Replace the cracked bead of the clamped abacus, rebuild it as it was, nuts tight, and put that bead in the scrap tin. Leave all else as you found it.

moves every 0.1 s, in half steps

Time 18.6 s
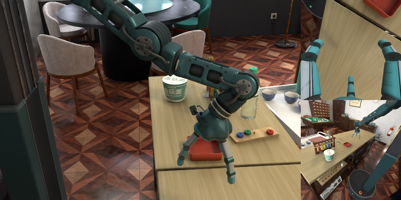C527 R538641435500600500600500497148t500416653i573542653m427542653e499561461

hold
R506498502501494498500t500506500i495497500m505497500
R515494507502486494500t500512500i490494500m510494500
R527490511503476492500t500511500i490494500m510494500
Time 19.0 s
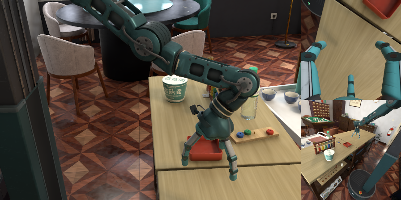C527 R540640436503600501600497503133t500425653i565537653m435537653e499562461

R533488516504468491500t500508500i491495500m509495500
R539482518504464488500t500506500i491495500m509495500
R535482520504462488500t500505500i491495500m509495500
R533480520503462490500t500506500i491495500m509495500
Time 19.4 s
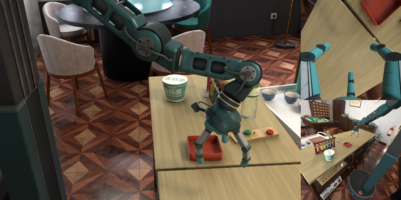C527 R548637440509599506595489529111t500433653i554531653m446531653e499563465

R533480520503462492500t500507500i491495500m509495500
R530480520503462492500t500508500i490494500m510494500
R528478519500462493500t500508500i490494500m510494500
R525478519500462493500t500508500i490494500m510494500
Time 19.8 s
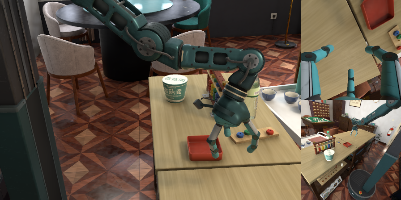C527 R554632444512599510583484554086t500443653i542524653m458524653e500564468

R524476521499462494500t500508500i490494500m510494500
R521476521498462496500t500508500i489494500m511494500
R518476519498462496500t500510500i489494500m511494500
R518476519497460498500t500512500i489494500m511494500
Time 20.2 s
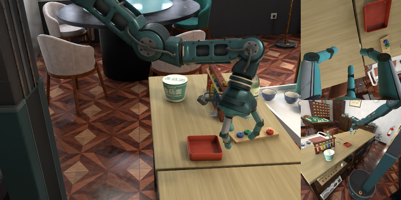C527 R558627449512598513564483575059t500455653i530517653m470517653e499566472

R515474519497460498500t500512500i495497500m505497500
R514474518496462499500t500513499i496497499m504497499
R511474516494462501500t500504499i497498499m503498499
R511472516494462501500t500511496i483490493m517490493
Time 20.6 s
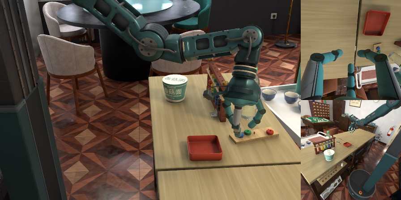C527 R561622452508599512541486590041t500467652i523514652m477514652e499567475

R508470516492462501500t500503500i499500500m501500500
R506470515490462503500t500502501
R505470514490462503500i506503502m494503502
R504470511490464503500t500510496i487493494m513493494
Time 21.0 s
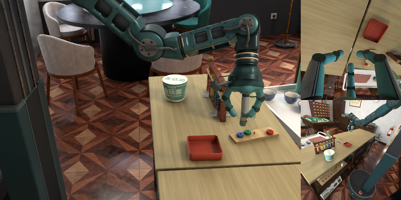C527 R562615455504600507515492599036t500471652i522512652m478513652e499568479

R504470511489464504500t500502501i502501501m498501501
R503472510489468504500t500505499i495497498m505497498
R501478506490476503500t500496502i508505503m492505503
R500486503493486502500
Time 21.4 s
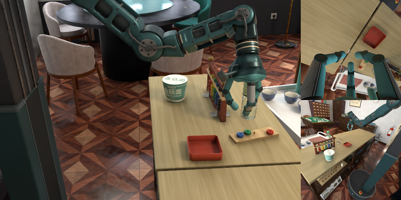C527 R563610456501600500494500600030t500475652i520511651m480511651e498569481

Rt500497501
R500498500500498500500
hold
hold
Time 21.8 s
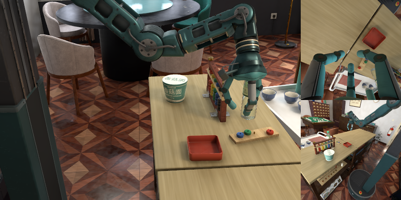C527 R563610456500600500492500600037t500473652i523513652m477513652e498569482

B500500502
B500500506
B499500514
B499500521
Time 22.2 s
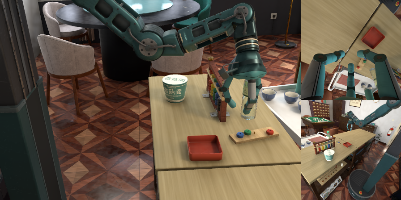C527 R563610460500600500490500600037t500473652i523513652m477514652e498569483

R500500503 B499500528
B499500534
R500500503 B498500541
B498500547
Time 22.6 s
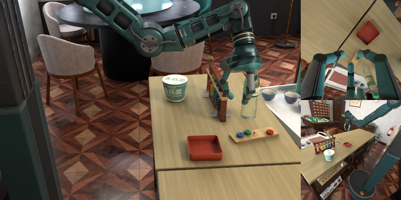C527 R565610476500600500480500598037t500473652i523513652m477514652e498569491

B498500553
B498500558
R500500503 B497500563
B497500568
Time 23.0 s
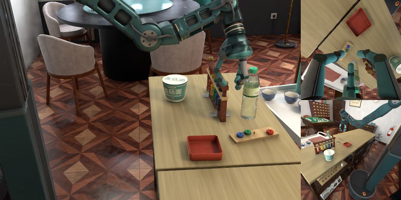C527 R564610501500600500463500593037t500473652i523514652m477514652e495569504

B497500572
B497500576
B496500579
B496500583
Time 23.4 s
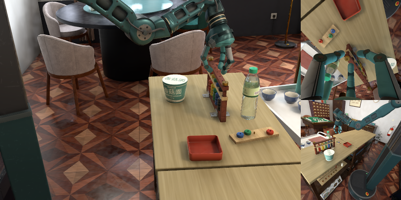C527 R557610534500600500444500583037t500473652i523513652m477514652e489569521

B496500585
B497500587
B496500588
B496500590
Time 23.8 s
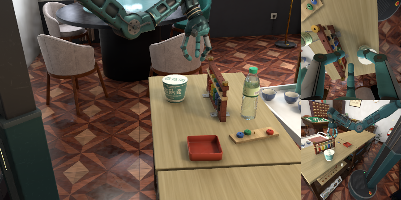C527 R540610567500600500425500566037t500473652i523514652m477514652e478569538

B496500590
B496500589
B496500588
B496500587
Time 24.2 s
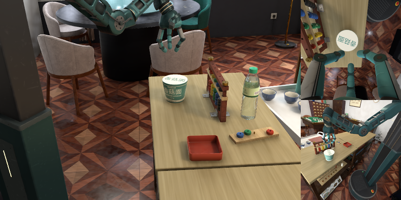C527 R514610596500600500411500545037t500473652i523513652m477514652e462569551

B497500585
R500500500 B497500582
B497500579
B496500576
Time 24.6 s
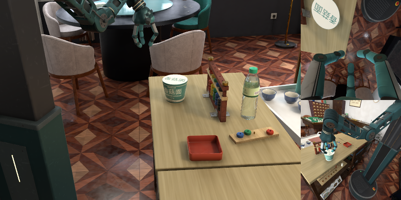C527 R486610616500600500403500522037t500473652i523514652m477514652e445569560

B496500571
B497500566
B497500562
B497500557
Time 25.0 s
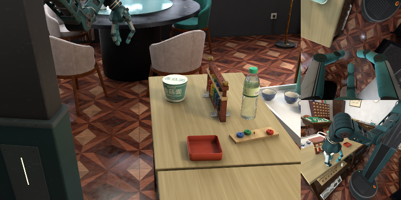C527 R459610626500600500400500504037t500473652i523514652m477514652e429569564

R502500501 B498500551
B498500545
R503500499 B498500538
B498500532
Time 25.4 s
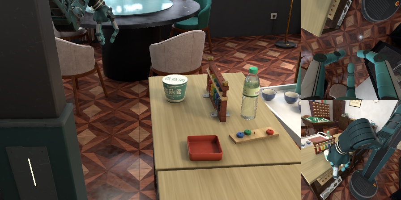C527 R441610630500600500400500491037t500473652i523514652m477514652e418569565

B499500525
B499500518
B500500511
R503500500
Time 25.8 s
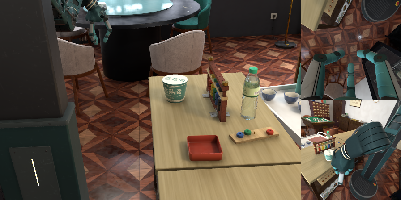C527 R434610631500600500401500486037t500473652i523514652m477514652e413569565

B507500501
B519500499
B533500499
B545500498
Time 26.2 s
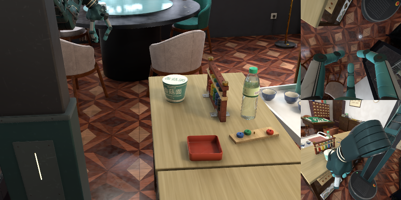C527 R434609639500600501401500486037t500473652i523514652m477514652e413569572

B555500498
B561500498
B565500498
B564500498
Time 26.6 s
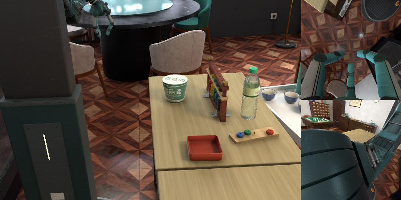C527 R434610666500600500401500486037t500473652i523514652m477514652e412569596

B561500499
B555500500
B546500500
B534500500
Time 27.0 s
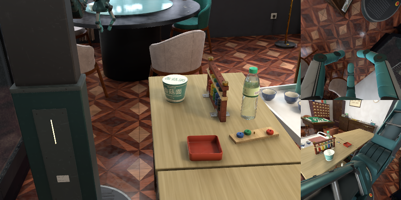C527 R433610689500600500401500486037t500473652i523514652m477514652e412569620

B521500500
B508500499
B501500496
B499500490
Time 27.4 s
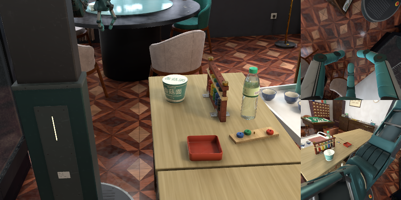C527 R435610691500600500401500487037t500473652i523514652m477514652e412569625

B501500482
B502500474
R503504505 B503500467
B503500460
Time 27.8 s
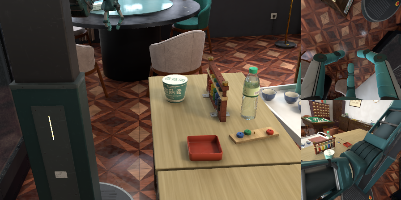C527 R447610690500600500400500495037t500473652i523514652m477514652e418569625

B503500453
B503499446
B504499440
B505499436
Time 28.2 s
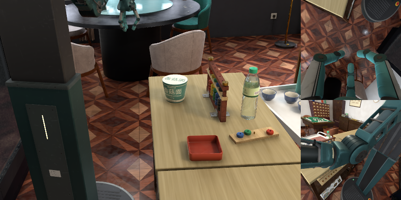C527 R469610682500600500401500512037t500473652i523514652m477514652e430569624

B505499432
R502502501 B505499427
R503500499500502500500 B505499422
B505499419
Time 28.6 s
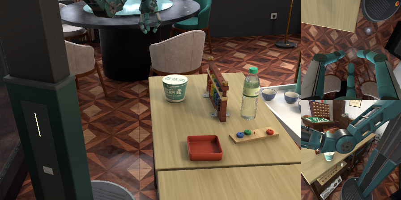C527 R498610668500600500406500533037t500473652i523514652m477514652e447569620

B505499417
B506499415
B506499412
B506499412
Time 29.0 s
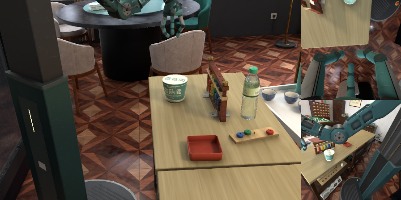C527 R527610645500600500417500556037t500473652i523514652m477514652e465569611

B506499412
B506499413
B505499414
B505499415
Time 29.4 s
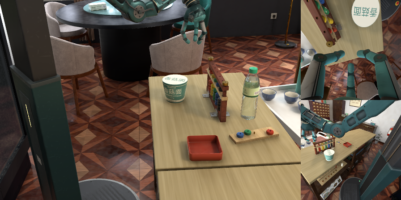C527 R549610614500600500434500575037t500473652i523514652m477514652e480569597

B505499418
B505499420
B505499424
B505499428
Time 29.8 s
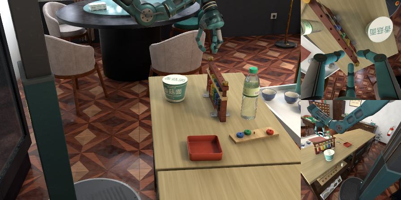C527 R561610583500600500452500588037t500473652i523514652m477514652e491569581

B504499434
B503499438
B503499443
B503499449
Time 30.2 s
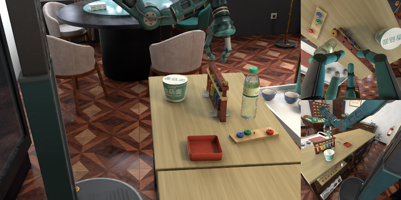C527 R566610557500600500469500595037t500473652i523514652m477514652e496569567

R500500503 B503499456
R500500503 B502499463
B502499470
B501499477
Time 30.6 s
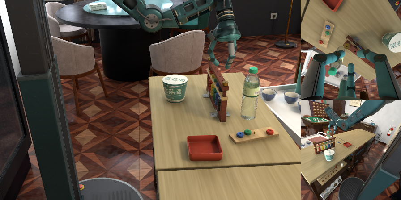C527 R566610542500600500479500598037t500473652i523514652m477514652e498569558

R499500501500498500500 B501499484
R500500503 B500499491
hold
hold
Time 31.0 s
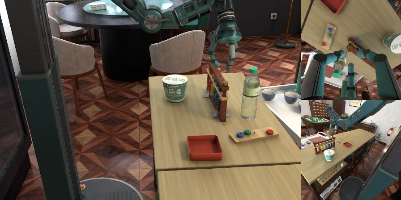C527 R566610539500600500480500598037t500473652i523514652m477514652e499569556

hold
R500504500 B500500500
R500516500e500516500
R500526500e500528500
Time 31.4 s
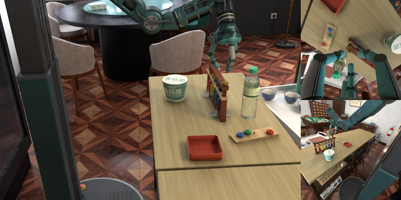C527 R566612539500600500480500598037t500473652i523514652m477514652e499570556

R500528500e500530500
R500514500e500516500
R500504500
hold
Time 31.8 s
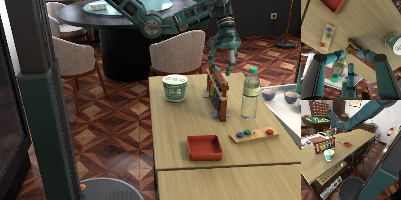C527 R566615539500600500480500598037t500473652i523514652m477514652e499574556

hold
hold
R506512500
R510522499500498500500
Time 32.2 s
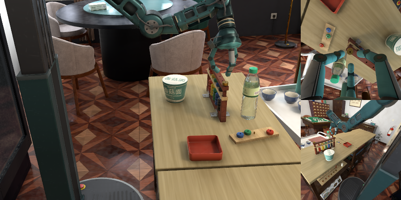C527 R567616539500600500480500598037t500473652i523514652m477514652e499574556

R510530499
R507532499
R503522500
hold
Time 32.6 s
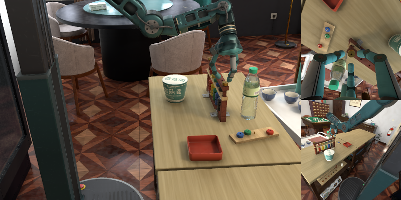C527 R568621539500600500479500598037t500473652i523514652m477514652e499574556

R500500500
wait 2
R500508500500510500500
R499516501500520500500
R500520503500520500500
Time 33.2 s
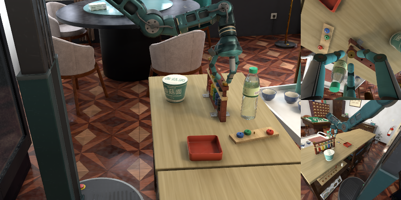C527 R568623539500600500486500599037t500473652i523514652m477514652e500573556

R500522503500514500500
R500524500500508500500
R500522500
R500512500
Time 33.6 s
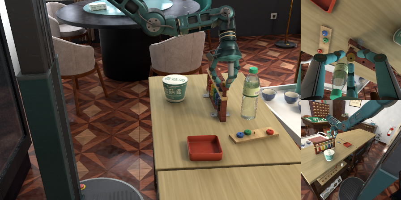C527 R568628539500600500493500600037t500473652i523514652m477514652e501572556

hold
hold
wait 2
Rt500505500i496498500m504498500
Rt500511500i491495500m509495500
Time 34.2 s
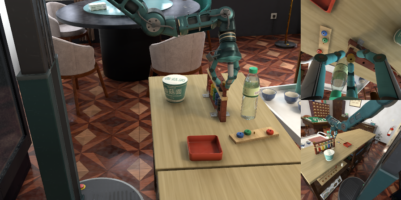C527 R568628539500600500492500600033t500476652i522513652m478513652e500572556

Rt500512500i490494500m510494500
Rt500503499i496498499m504498499
Rt500509495i487493493m512493493
Rt500517490i477487485m521488486
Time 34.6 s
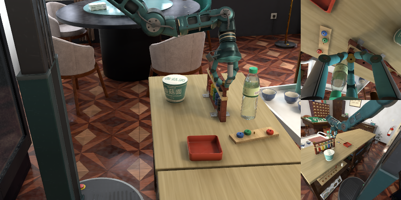C527 R568628539500600500492500600019t500482652i516509652m485509651e500572556

Rt500522488i473484481m526485482
hold
Rt500520489
Rm524486484
R500498500500482500500
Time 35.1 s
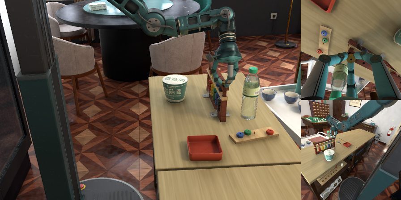C527 R568628539500600500492500600017t500483651i516509652m486508651e500572556

R500498500500452500500
R500498500500428500500
R500498500500418500500
R500498500500416500500
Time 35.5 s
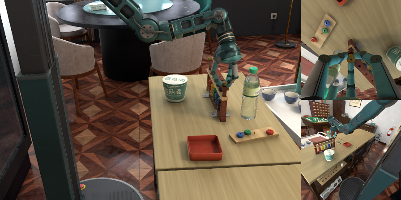C527 R568628539499600500450499587017t500483651i515509651m486508651e494579555

R500498500501418499500
R500498500501418499500
R500498500500418500500
R501498499499436499500
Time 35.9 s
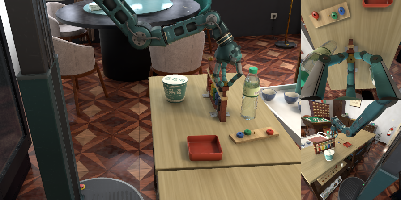C527 R568628539499600500410499544017t500483651i515509651m486508651e488584552

R501498499500466497500
hold
hold
Rt500515492i480488487m519489488
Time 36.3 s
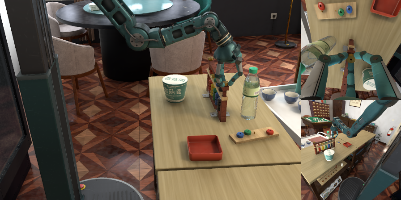C527 R568628539500600500405500530017t500483651i515509651m486508651e487584551

Rt500505498i493496497m507496497
Rt500499500i501500500m499500500
Rt500499500
Rt500498500i501501500m499501500
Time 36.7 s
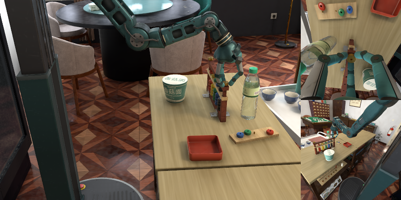C527 R568628539501600500405501530022t500482652i517510652m483510652e487584551

Rt500498499i501501499m499501499
Rt500494500i504502499m495503499
Rt500491501i508504500m491505500
Rt500492501
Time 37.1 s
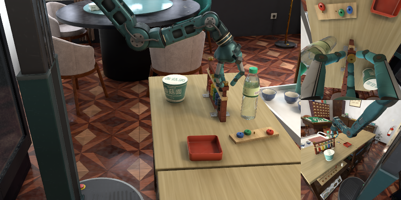C527 R568628539501600500405500530036t500474652i523513652m477513651e487584551

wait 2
Rm500500501
Rt500499500
hold
R494500497499502501500
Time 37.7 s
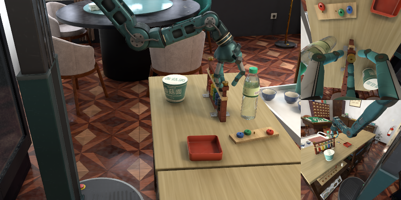C527 R568628539500600500405500531043t500470652i526515652m474515653e487584551

R472500483499512501500
R450498473500520500500
R456498490500520500500
R479498516500514500500
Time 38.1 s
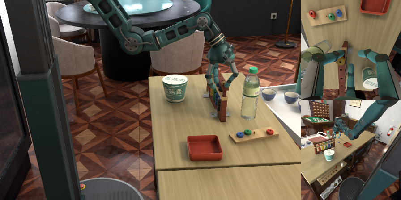C527 R560628537500600500409500542043t500470652i526515652m474515653e481588551

R507498524
R523500520
R527500524501500501500
R517502534t500502500
